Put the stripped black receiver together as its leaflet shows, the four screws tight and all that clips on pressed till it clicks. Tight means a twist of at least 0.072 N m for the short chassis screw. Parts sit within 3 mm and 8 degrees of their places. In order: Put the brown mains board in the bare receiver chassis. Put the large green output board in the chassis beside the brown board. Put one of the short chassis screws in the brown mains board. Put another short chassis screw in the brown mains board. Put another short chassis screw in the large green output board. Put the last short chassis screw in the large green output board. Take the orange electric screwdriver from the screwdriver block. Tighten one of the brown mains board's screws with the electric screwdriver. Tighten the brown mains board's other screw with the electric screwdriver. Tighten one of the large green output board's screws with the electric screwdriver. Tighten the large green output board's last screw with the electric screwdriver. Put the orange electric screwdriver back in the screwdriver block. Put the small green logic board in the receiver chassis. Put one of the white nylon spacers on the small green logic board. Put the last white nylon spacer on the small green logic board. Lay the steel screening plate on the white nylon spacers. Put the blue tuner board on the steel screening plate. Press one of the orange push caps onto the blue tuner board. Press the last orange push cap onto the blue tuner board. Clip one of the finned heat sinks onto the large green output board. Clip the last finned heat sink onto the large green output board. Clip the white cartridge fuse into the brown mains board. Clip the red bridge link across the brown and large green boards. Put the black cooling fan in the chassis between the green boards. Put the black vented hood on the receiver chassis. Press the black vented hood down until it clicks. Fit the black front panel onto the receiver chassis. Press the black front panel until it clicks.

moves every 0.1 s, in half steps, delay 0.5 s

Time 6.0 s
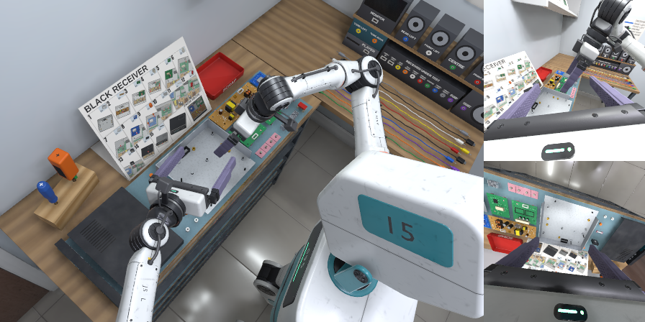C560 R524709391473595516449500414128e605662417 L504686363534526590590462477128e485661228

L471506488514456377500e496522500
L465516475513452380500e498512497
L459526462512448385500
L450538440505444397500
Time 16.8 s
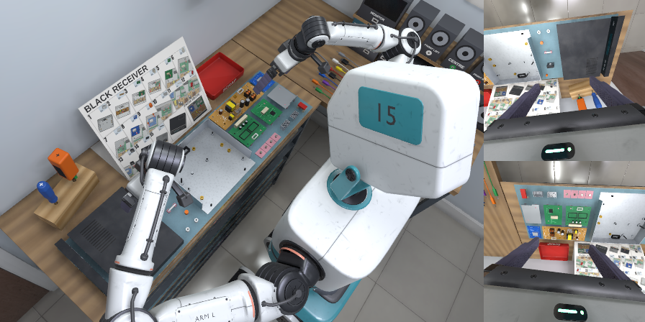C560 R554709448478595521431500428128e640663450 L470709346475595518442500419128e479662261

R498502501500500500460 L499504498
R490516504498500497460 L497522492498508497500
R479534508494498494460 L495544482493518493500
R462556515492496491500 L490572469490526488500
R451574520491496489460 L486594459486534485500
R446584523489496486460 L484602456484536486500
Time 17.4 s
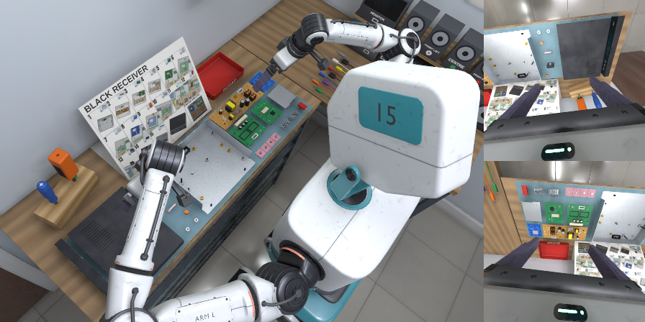C560 R554709450477595521432500427128e641663450 L470709346475595518442500419128e479662261

R444588524489494486465e421520503 L486596459485532488500
R444590524487494487500e418522498 L492574472490524492500
R446590523490496488500 L496548483493514497500
R452586521491496489500 L497522492
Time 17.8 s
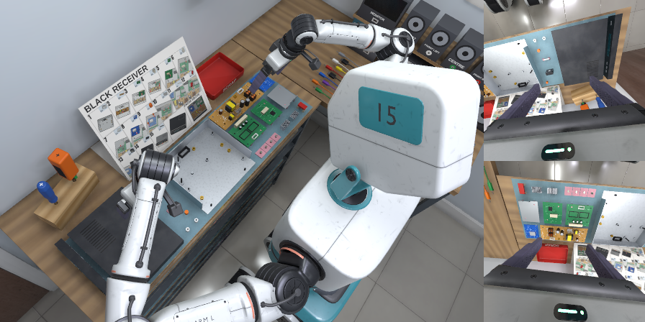C560 R549717452481597517433500426103e635665451 L469719342482597516432500427128e479668257

R461580518492496491500 L499506498
R474560512497498495500
R487540506499498498500
R495518503
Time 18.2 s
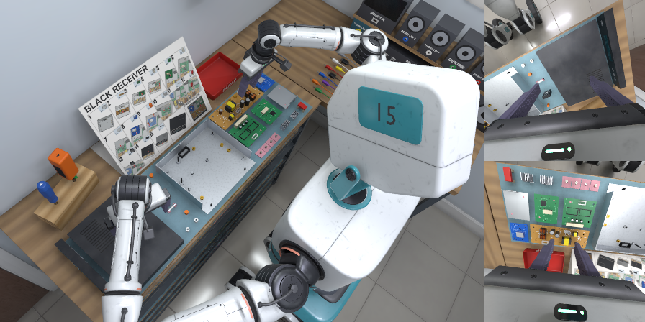C560 R537736457492599506436500423052e617669452 L466739334495599509416500445128e479675253

R498506501
hold
L500500500499500498500
hold
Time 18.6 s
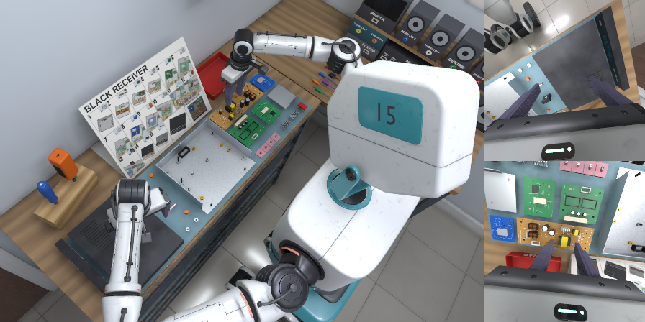C560 R528753460500600500438500421052e602678449 L466742333495600507415499447128e479676253

hold
R501522502
R501542502
R500546500e494516499
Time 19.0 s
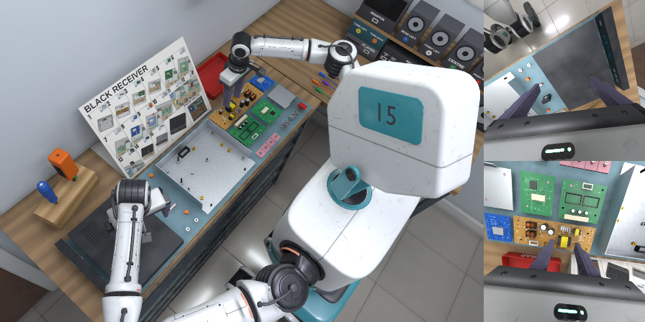C560 R528756460500600500439500421052e601679449 L466742333495600507415499447128e479676253

R500536500e494508499
R500518500e500508500
Re500504500
hold
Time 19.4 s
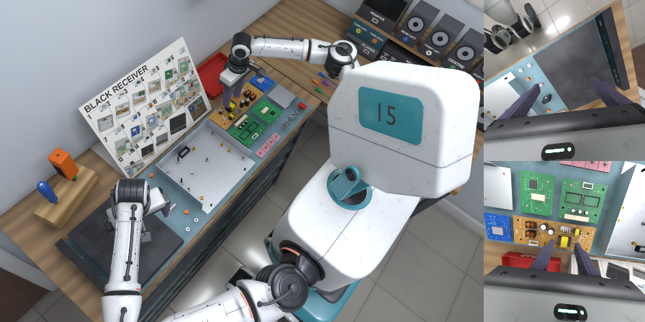C560 R528757461500600500439500421052e601680449 L466742332495600507415500447128e479676253

R499500498
hold
R500500500500500500460
R500500500500500500460
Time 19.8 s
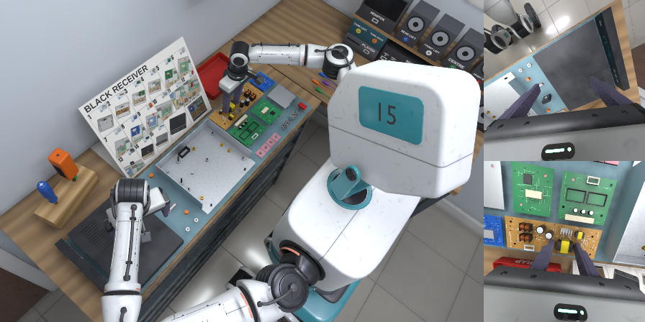C560 R528765461500600500439500421052e601683449 L466742333495600507415500447128e479676253

R500500500500500500460
hold
R500500500500500500460
hold
hold
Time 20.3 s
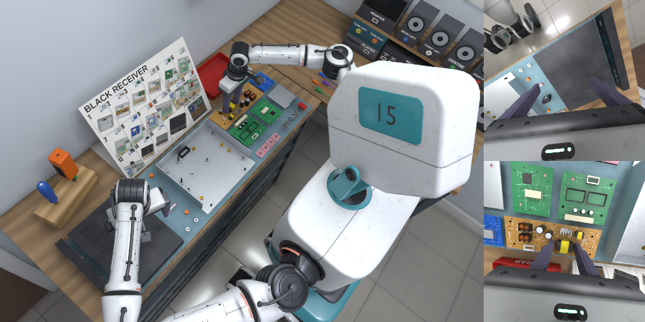C560 R528765461500600500439500421052e601683449 L466742333495600507415500447128e479676253

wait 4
R500478500
R501452497
R497420488
R493408471
R485428436e493460493
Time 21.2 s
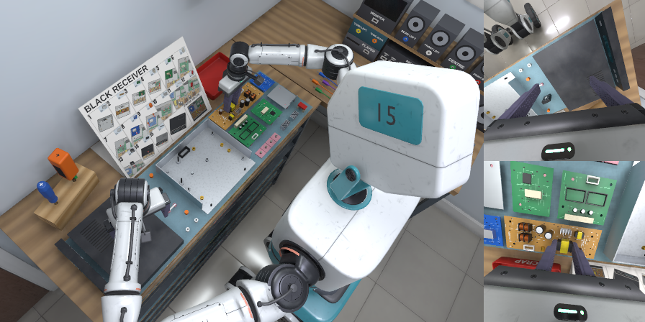C560 R528765461500600500439500421038e601683449 L466742333495600507415500447128e479676253

R478462402e481468489
R476484385e471478485
R474494381500500500500
R474498381
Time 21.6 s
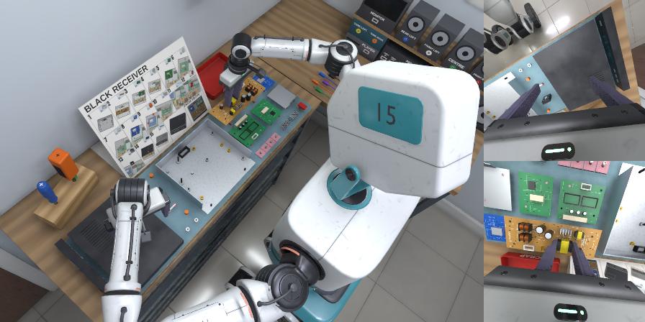C560 R527753459499600500438499421038e602679449 L466742333495600507415500447128e479676253

R474498381
R474500381
R474500381e442492461
R475504383e440490455 Le500496500
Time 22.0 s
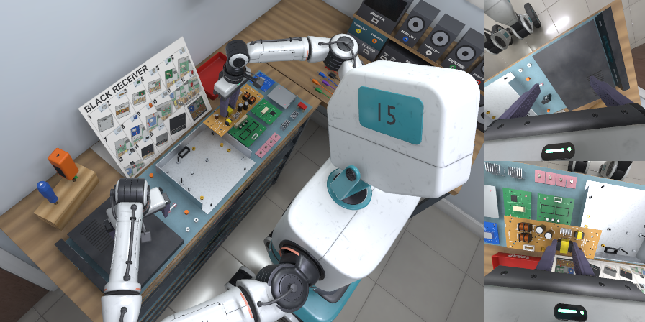C560 R523745437500600500438500421038e598672447 L466742333496600507415500447128e479676253

R476512387e441498452
R480534406e446514456
R485556431e461528468
R491558463e477530482
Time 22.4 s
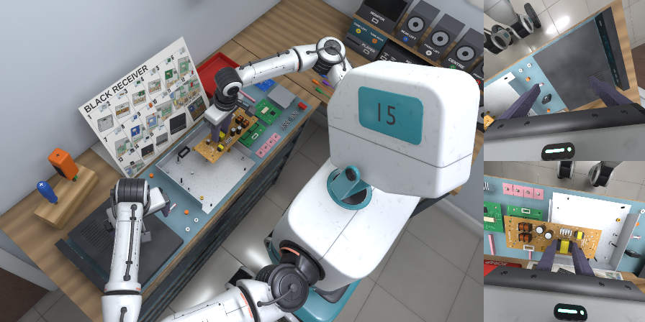C560 R517745411500600500438500421038e587671441 L466742333495600507415500447128e479676253

R498544489e492522495
R500520500
R501506502
hold
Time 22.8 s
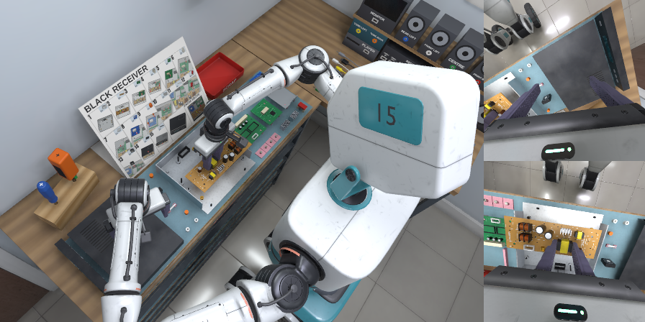C560 R512751388500600500438500421038e574671431 L466742333495600507415500447128e479676253

hold
hold
R500508500
R500516500
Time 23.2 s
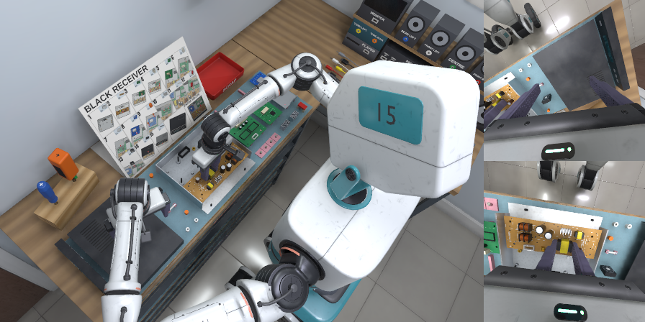C560 R511759385499600500438500421038e571676429 L466742333495600507415500447128e479676253

R502518499
R500514500
R500512500
R500512500
hold
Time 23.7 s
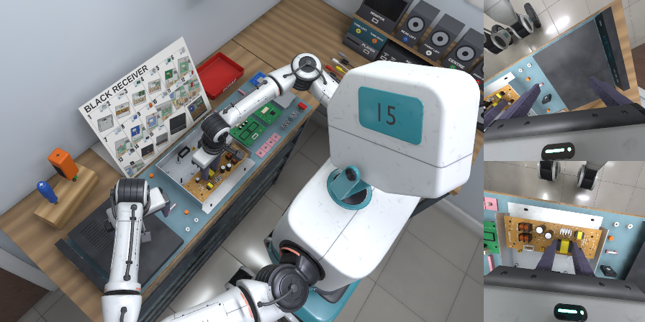C560 R511760385499600500438500421038e571677429 L466742333495600507415500447128e479676253

hold
R500502500500500500510
R500502500500500500508
hold
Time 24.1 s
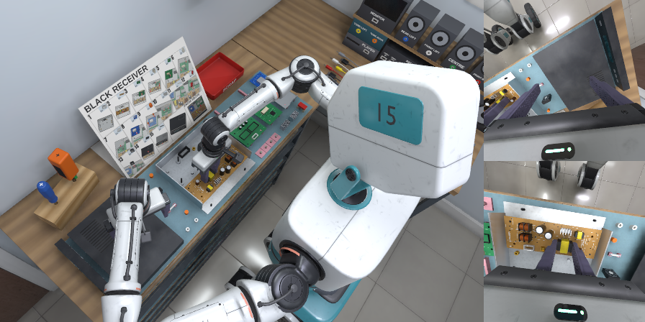C560 R511764385499600500439500421038e571679429 L466742333495600507415500447128e479676253

hold
hold
hold
hold
hold
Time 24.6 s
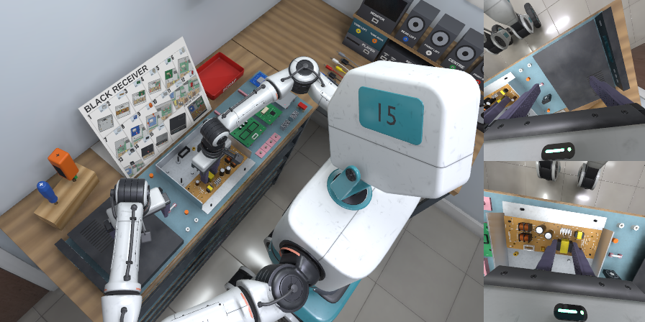C560 R511765385500600500439500421038e571680428 L466742333495600507415500447128e479676253

R500480500
R502456503
R508436516
R514428534500500500534e527458521
R528444563e548464538
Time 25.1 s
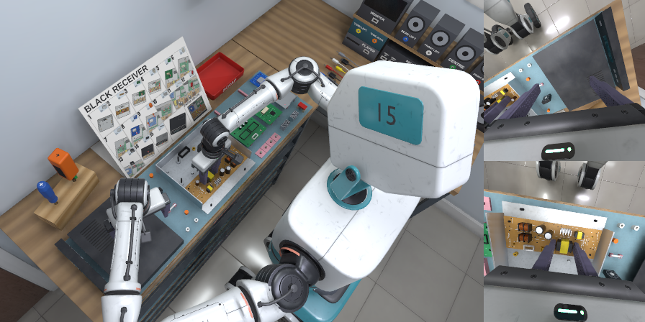C560 R511765385500600500439500421046e571680428 L466742333495600507415500447128e479676253

R540470588e563484550
R546490601e571494552
R547498603
R546500601
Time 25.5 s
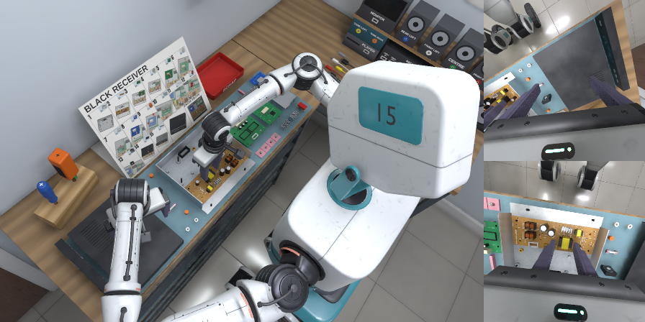C560 R512756387499600500439500421046e573676430 L466742332495600507415500447128e479676253

R546500601
R547502603
R547506600e563506524
R542514592e554506518
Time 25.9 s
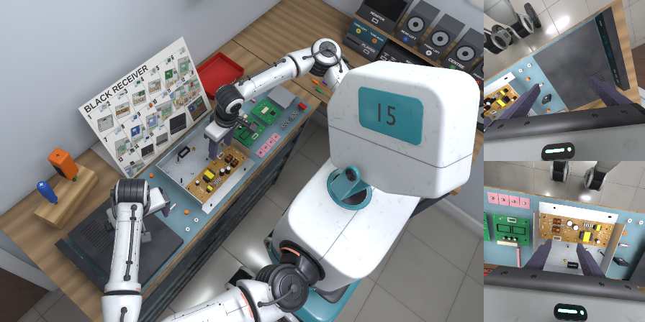C560 R520748404499600500439499421075e586671440 L466742333496600507415500447128e479676253

R534524580502500499500e541510512
R524532553
R512530526
R504518510
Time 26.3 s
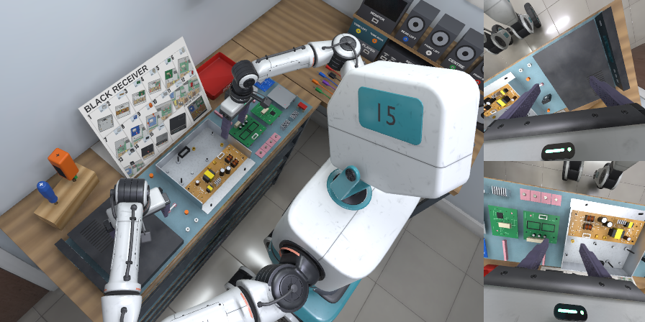C560 R530748427499600499439499421080e602673449 L466742333496600507415500447128e479676253

hold
hold
R499514498
R500528500
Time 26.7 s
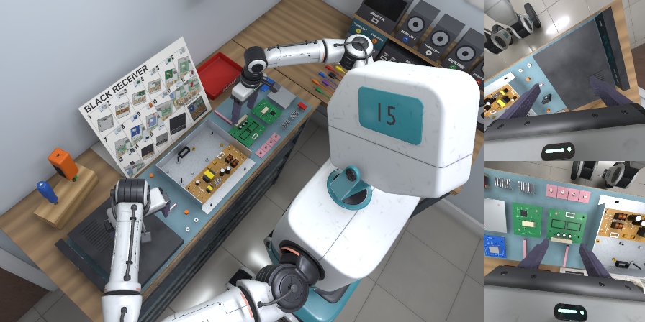C560 R538753444500600499439499421080e612675452 L466742333495600507415500447128e479676253

R500538500
R500540500
R500534500
R500522500
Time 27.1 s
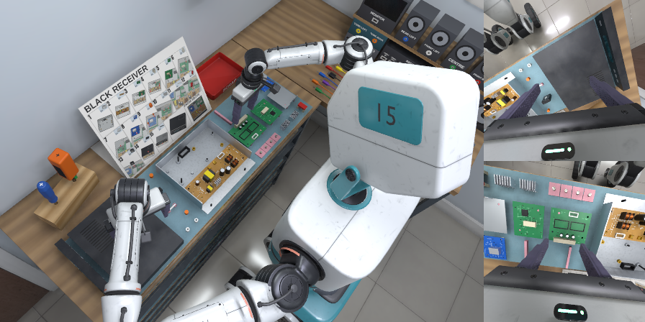C560 R538755445500600500439500421080e612676452 L466742333495600507415500447128e479676253

R500510500
R500502500
R500500500
R500500500500500500460
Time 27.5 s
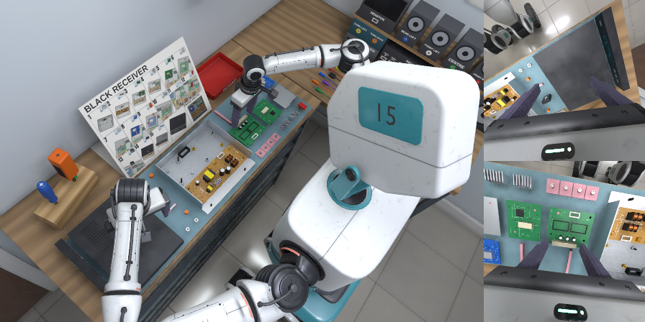C560 R538763445500600500439500421080e612680452 L466742333495600507415500447128e479676253

R500500500500500500460
R500500500500500500460
hold
R500500500500500500490
R500500500500500500490
R500500500500500500490
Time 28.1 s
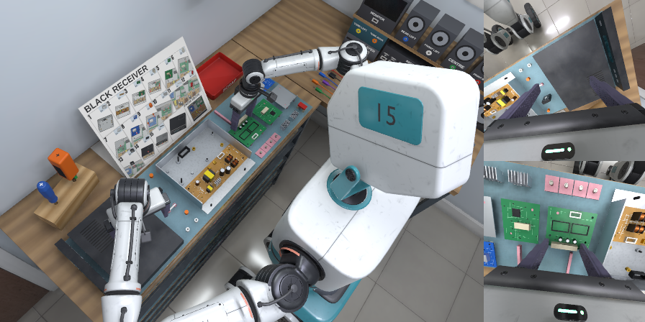C560 R538766445500600500439500421080e611681452 L466742333495600507415500447128e479676253

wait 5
R500482500
R500460500
R496432498
R487418491e491458494
R456432476
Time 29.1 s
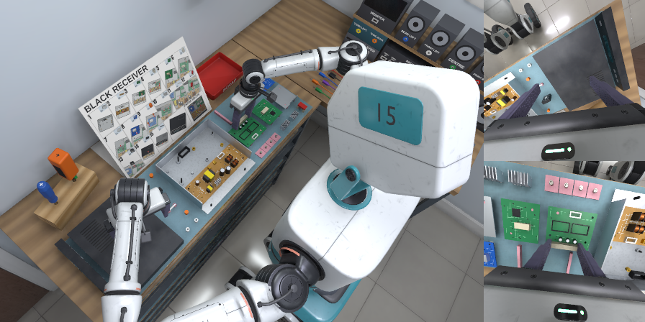C560 R538766445500600500439500421065e611681452 L466742333495600507415500447128e479676253

R425458460
R411480453
R407494450
R406506449
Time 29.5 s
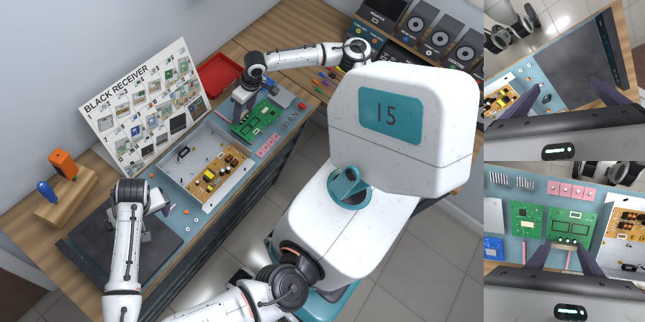C560 R538755445499600500439500421065e612678452 L466742333495600507415500447128e479676253

R408516452e414510448
R429538463e433518455
R453556475e453530468
R477554491e479528485
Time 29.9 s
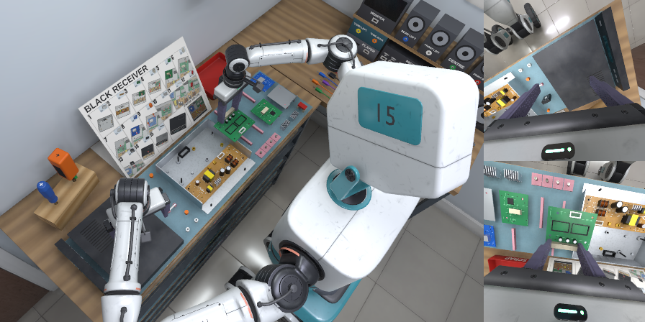C560 R521747436501600500439500421065e598673447 L466742333495600507415500447128e479676253

R493538500
R501520502
hold
R500500500
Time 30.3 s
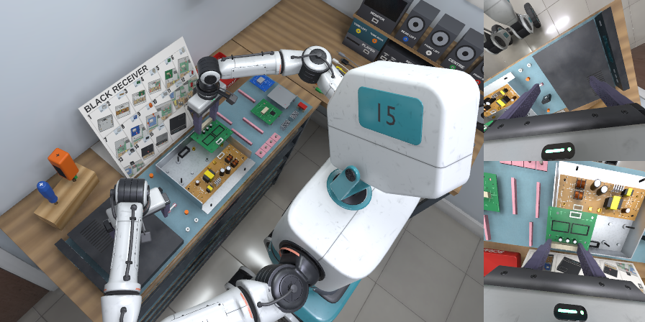C560 R504753426501600500439500421065e579676436 L466742332495600507415500447128e479676253

hold
hold
R502510499
R502520499
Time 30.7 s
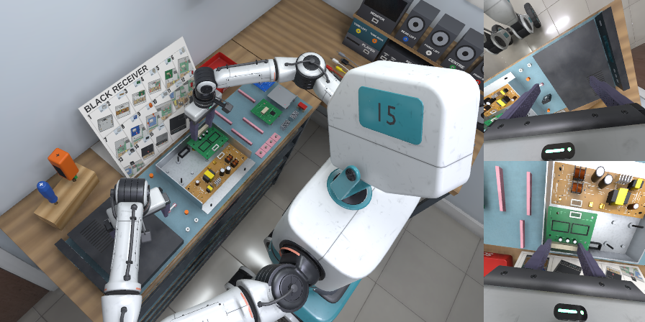C560 R502760426500600500439500421065e576681434 L466742333495600507415500447128e479676253

R500520500
R498514501
R500514500
R500514500
R500508500
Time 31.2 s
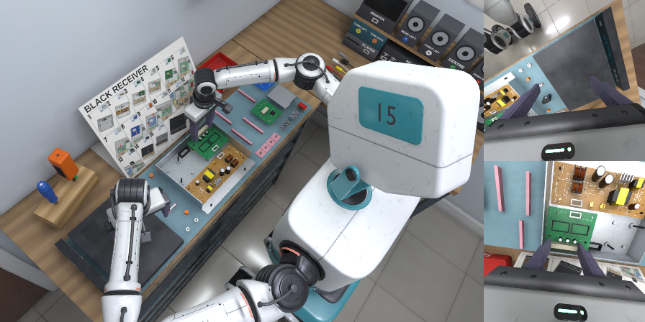C560 R502761426500600500439500421065e576681434 L466742333495600507415500447128e479676253

R500502500
hold
hold
R500502500500500500510
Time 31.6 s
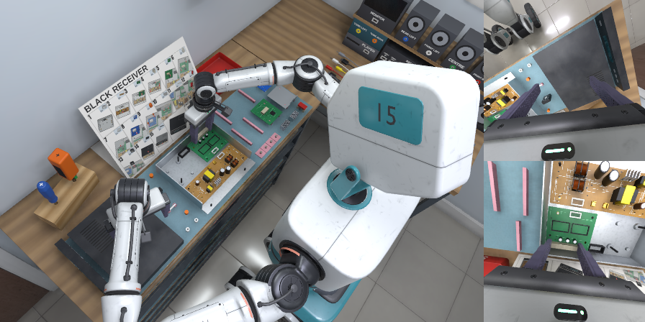C560 R502765426500600500439500421065e576683434 L466742333495600507415500447128e479676253

R500502500500500500508
hold
hold
hold
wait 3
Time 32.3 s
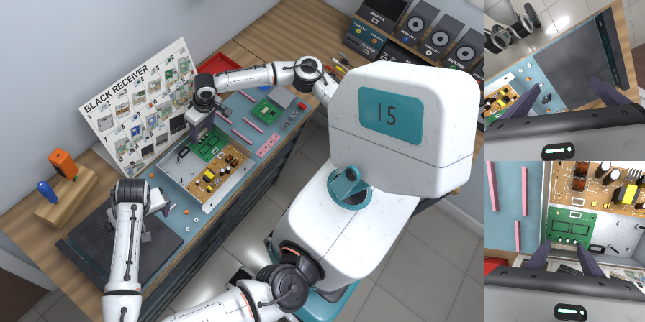C560 R502766426500600500439500421073e576684434 L466742333495600507415500447128e479676253

R500478500 L493496493
R503454501 L489494486
R517432496 L490498485
R538424492500500500460e534448523 L492504488
R570440486500500500460e561454539 L494504494
R600468481499500498460e578470548
R613490480
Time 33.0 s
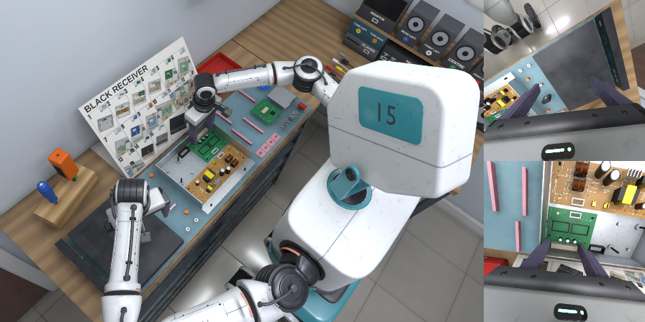C560 R502764426500600500439500421073e576683434 L465742332495600507415500447128e479676253

R616498478
R617502475
R615506476498500497460
R609516481498500497472e578502519
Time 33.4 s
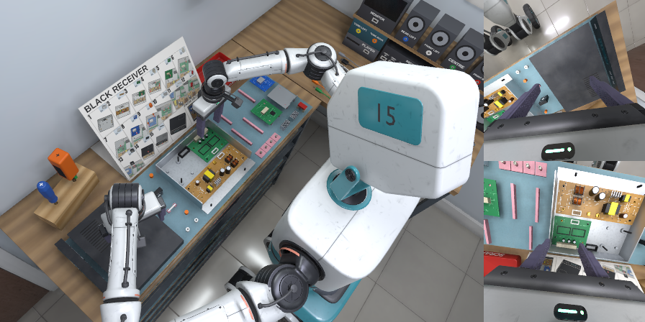C560 R511750424499600501439500421073e585674440 L464742329496600507415500447128e480677251

R595526482e571504514
R562532486
R533532493
R512520497 L500502500
